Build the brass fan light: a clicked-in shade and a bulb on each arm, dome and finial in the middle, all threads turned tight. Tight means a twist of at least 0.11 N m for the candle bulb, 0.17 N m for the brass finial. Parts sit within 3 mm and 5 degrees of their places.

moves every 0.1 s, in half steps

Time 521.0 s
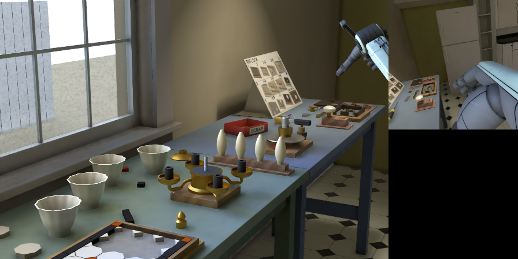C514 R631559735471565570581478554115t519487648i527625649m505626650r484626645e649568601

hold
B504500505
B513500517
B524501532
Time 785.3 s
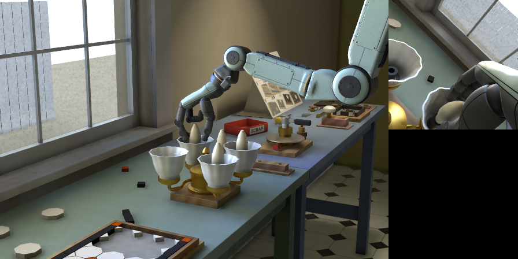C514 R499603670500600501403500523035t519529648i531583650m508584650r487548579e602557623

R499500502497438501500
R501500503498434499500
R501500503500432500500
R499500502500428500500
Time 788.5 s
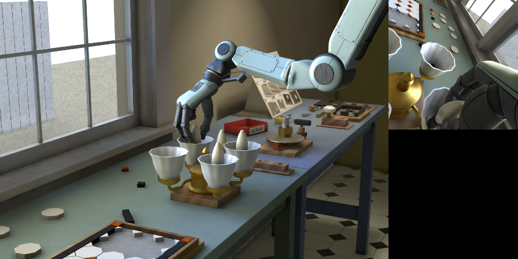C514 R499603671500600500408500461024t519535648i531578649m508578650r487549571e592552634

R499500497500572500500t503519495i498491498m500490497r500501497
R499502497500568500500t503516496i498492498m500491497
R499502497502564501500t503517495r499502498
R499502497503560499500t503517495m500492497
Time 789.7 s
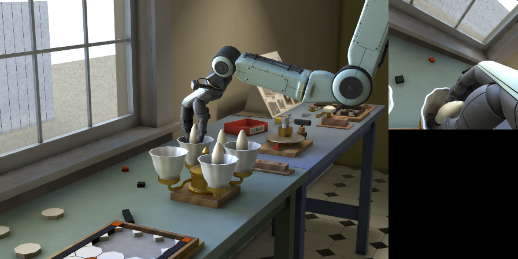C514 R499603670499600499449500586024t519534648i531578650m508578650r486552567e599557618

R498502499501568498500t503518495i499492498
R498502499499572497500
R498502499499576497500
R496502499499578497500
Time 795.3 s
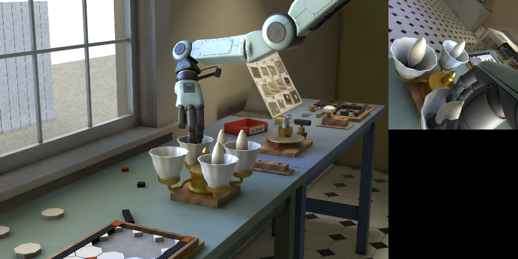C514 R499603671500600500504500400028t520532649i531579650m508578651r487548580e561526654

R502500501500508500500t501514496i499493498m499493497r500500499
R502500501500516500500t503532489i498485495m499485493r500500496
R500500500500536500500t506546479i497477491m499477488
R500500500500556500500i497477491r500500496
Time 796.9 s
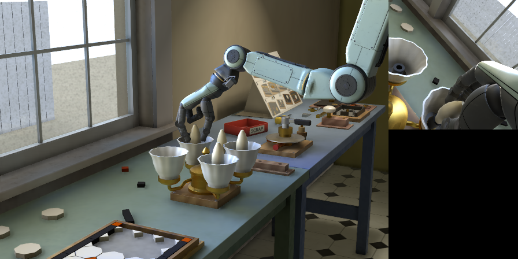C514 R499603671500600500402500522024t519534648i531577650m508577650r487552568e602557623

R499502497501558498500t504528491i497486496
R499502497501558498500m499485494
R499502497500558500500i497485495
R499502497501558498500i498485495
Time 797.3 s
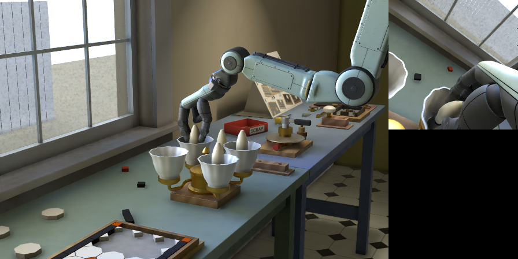C514 R499603670499600499421500561023t519535648i530578650m507577650r487552568e603558619

R498502499501560498500
R498502499501562498500
R498502499501564498500
R498502499501568498500
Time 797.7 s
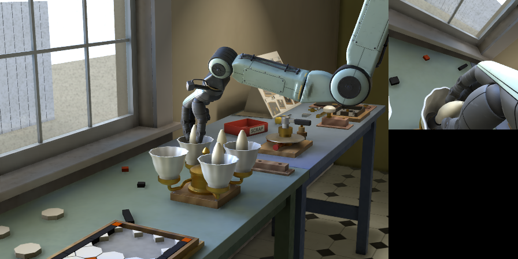C514 R499603670499600500457500590023t519535648i531577650m507577650r487552568e598556618

R498502499499572497500t503526491m500486494
R498502499499574497500
R498502499501572498500
R498502499501566498500
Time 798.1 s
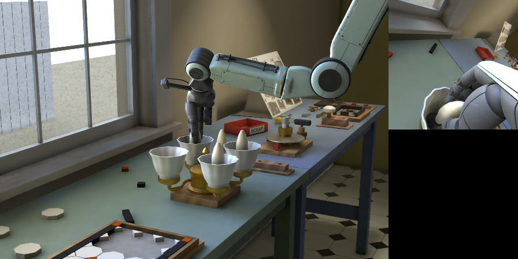C514 R499603670499600500511500599023t518535648i531577650m507577650r487552568e584552619

R498500499498562499500t505528491
R500500500498558499500
R500500500499556497500
R501500498499556497500t512526491i497488496
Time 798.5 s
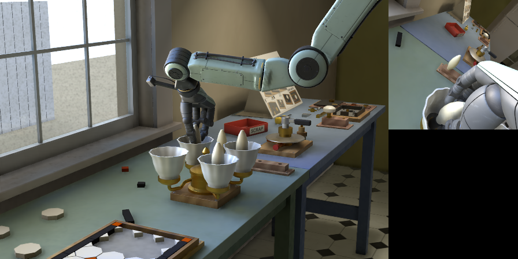C514 R498603671499600501552500585022t511535647i531575649m507578650r487552568e570544622

R502500497498544499500t515525493i497489497m500485494
R501500498498522499500t516524493m500487495
Rt516523493
Rt516522493i497489496m500489495
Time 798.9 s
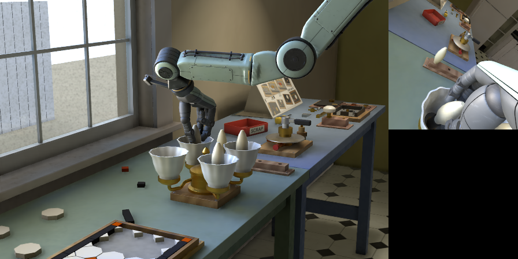C514 R499603670501600500568499573021t513536648i531577650m508575650r487552568e564540624

Rt515520494m500491496
R494502501499500502500t508510498i499494498m500495498
Rt499500500i500499500m499500500
R494500501499498502500i500500501m500501500
Rt500499500m500501500
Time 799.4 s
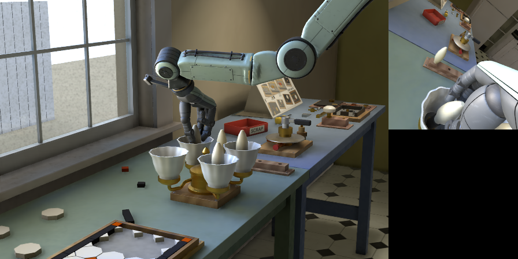C514 R499603670500600500568500574024t512534648i531579650m508577650r487552568e565540624

R497502501500496500500i500500499m500501500
R497500501t501499500i500500499m500501500
R497482501499488502500t502495500i500504499m500505500r500500501
R497452501499476502500t505491501i500509500m500510500r500498505
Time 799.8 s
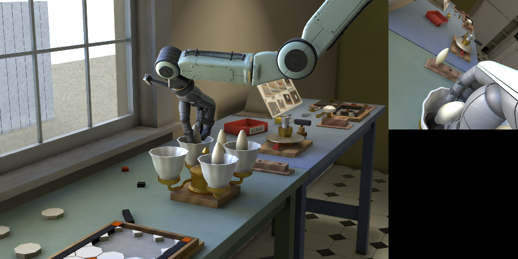C514 R499602670500600500564500577029t513532648i531580650m508580650r487552568e566541624

R503432507500464500500t505492501m500510500r500499506
R508428520500454500500t504496500m500505500r500499506
R521448545500446500500r500499506
R531480573502442501500t502500500r500498505
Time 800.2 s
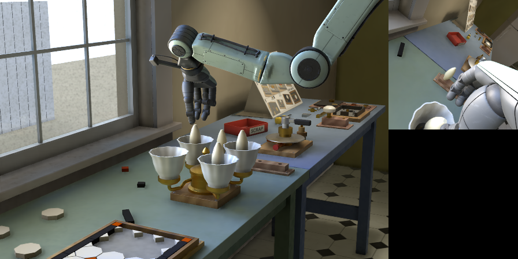C514 R501588675500600499536501593044t518525648i531588650m508588650r487550576e575547623

R537506589502440501500i499500500r500498504
R537518592500438500500
R536522591502440501500
R535522588503444502500
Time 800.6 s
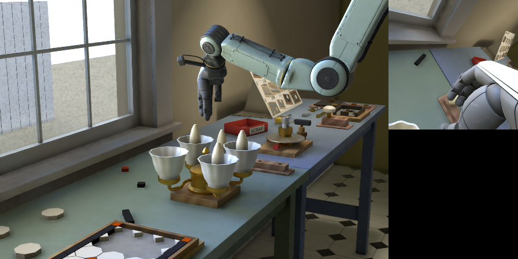C514 R508591694500600499491501600044t519525648i530588650m508588650r487548580e590553627

R534520583502446501500
R533520577502450501500
R531522573502452501500
R527524571502454501500
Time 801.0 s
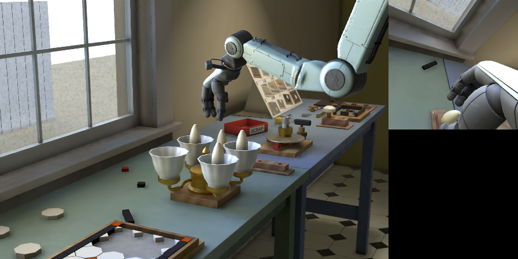C514 R516595711501600499453501588044t519525649i530588650m508588650r487548580e597554632

R525526567501456503500
R526532563501456503500
R522538550502462501500
R513542530502472501500
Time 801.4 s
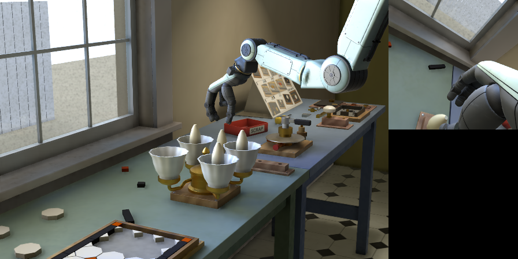C514 R521602724500600500428501569044t519525649i530588650m508588650r487548580e599552640

R506532513502482501500
R502514504
hold
hold
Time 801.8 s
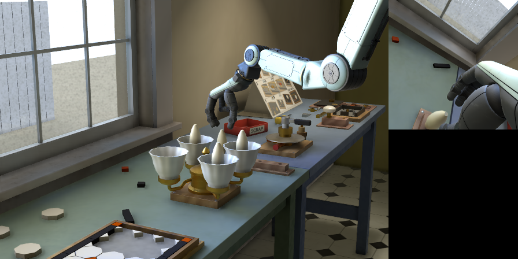C514 R522606726500600500422500563044t519525649i530588650m508588650r487548580e599552642

hold
R498522499
R497544498498498499500
R499552497
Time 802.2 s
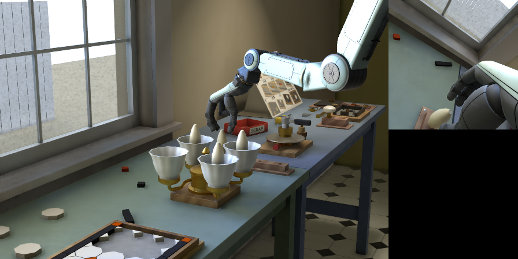C514 R521611726500600500422501562044t519525649i530588650m508588650r487548580e599552642

R500548500
R500540500
R500528500
R501514498
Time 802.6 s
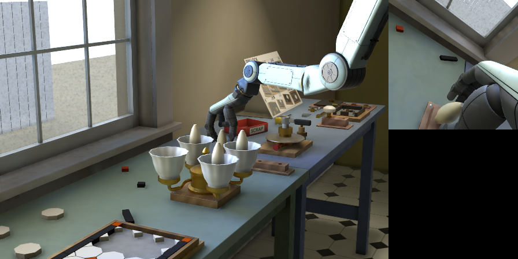C514 R521620726501600499422501562044t519525649i530588650m508588650r487548580e599551643

hold
hold
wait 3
R497498501
hold
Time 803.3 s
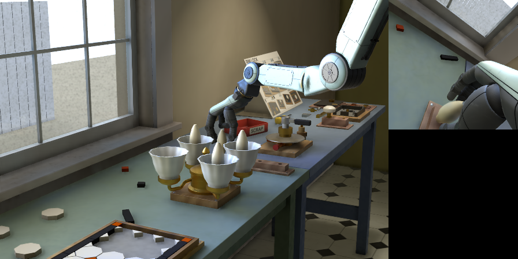C514 R521620726500600500422501562044t519525649i530588650m508588650r487548580e599551643

R500498500
hold
hold
R500502500t500503500i500497500m500497500
R500504500t500507500i500493500m500493500
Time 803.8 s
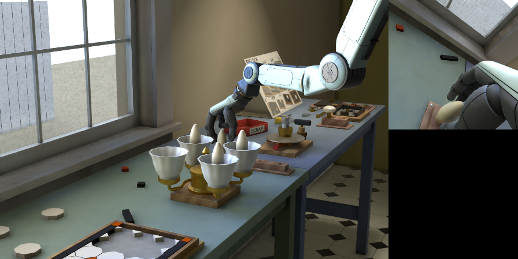C514 R521621726500600500422501562041t519526649i530586650m508586650r487548580e599551643

Rt500509500i500491500m500491500
Rt500503500i500498500m500498500
Rt502518495i499491498m500492497r500501498
Rt500498500i500497500m500497500r500501500
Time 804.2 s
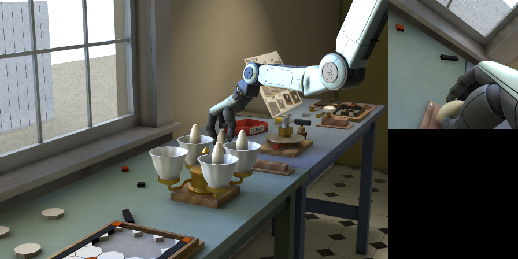C514 R521621726500600500422501562026t520535648i530580650m508580649r487549579e599551643

Rt500505499i500496499m500496499
R500498500t502524493i499488497m500489496r500500498
R500488500t505542482i498481493m499482492r500500496
R501474498t505543480i497479492m499480491
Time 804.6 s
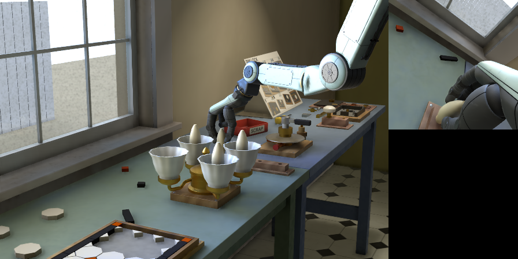C514 R521619726500600500422501562022t520537647i531578649m507579649r487549576e599551643

R500454500t504541482m499479491r500500497
R500444500t504537484i497479493r500500497
R500462500500500500500t503533487i497481494m500481492r500500497
R501488498t503529489i498484495m501484493r500501497
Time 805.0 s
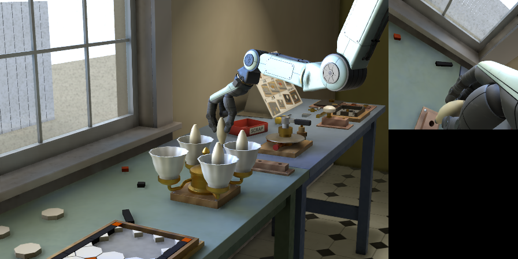C514 R521610726500600500422500562022t520537648i531578650m507579650r487549573e599552642

Rt502524492i498486496m501487495r500501497
Rt502521493i498488496m501488495r500501497
R500494500500496500500t501518495i498490497m500489496r500501497
R498464496500482500500t501517495i498491497m500490496
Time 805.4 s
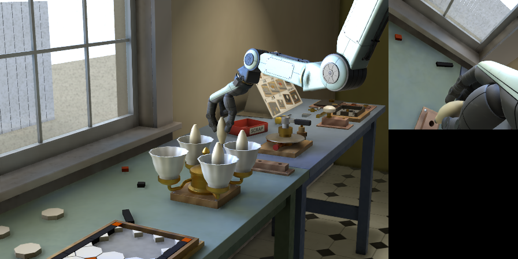C514 R521609726500600500420500560023t520536648i531578650m508579650r487551569e599552642

R495430489500464500500r500501498
R489408476499450502500t502520494i498490497m500490496
R482400459499442502500t502522493i498489497m500488496
R472406438500438500500t502524492i498488497m500488495
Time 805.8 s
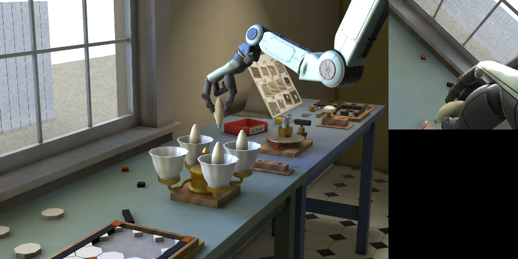C514 R518589719499600501403499526023t520536648i531578649m508578650r487552567e598550646

R464420421500436500500
R459438410499436502500t502523493
R455454401497438501500
R453464397497438501500t502521494i498489497
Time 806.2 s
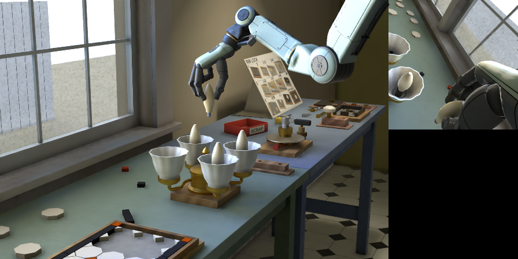C514 R509577699499600501402499479023t520536648i531577650m508578650r487552567e592547648

R451474393497438501500
R452484391497438501500t502520494i498490497m500489496
R450492390497438501500m500490496
R450498390497438501500t502519494
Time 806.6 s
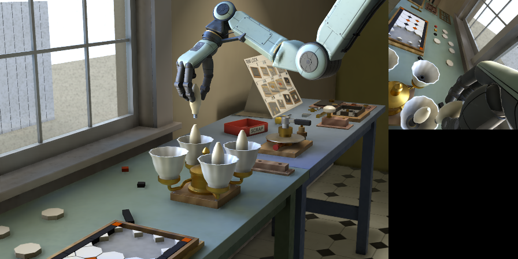C514 R498574676498600500422499437023t519536648i531577650m508578650r487552567e583544646

R450502390497436501500i498491497
R450510390497436501500
R451520393497438501500
R452536399497440501500
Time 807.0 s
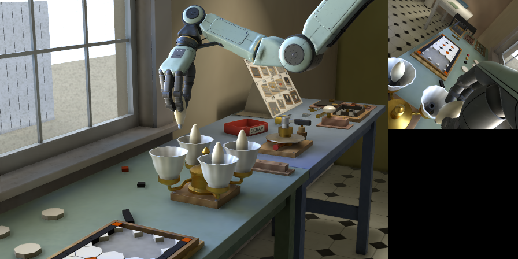C514 R488577652499600498459498409023t520536648i531578650m508578650r487552567e570539642

R458548407500440500500t503521494i498489497m500489496
R470556432500448500500
R481558456499460502500
R487558472499466502500
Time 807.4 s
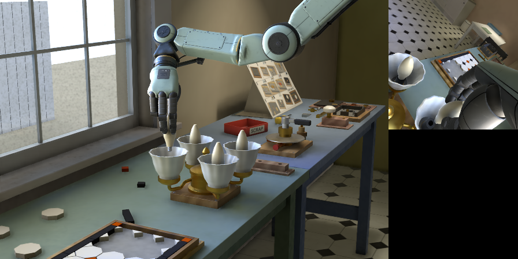C514 R481590639500600498495498400023t520536648i531578650m508578650r487552567e558531638

R493554486499472502500
R497544493500480500500
R499526497t502519494i498489497
hold
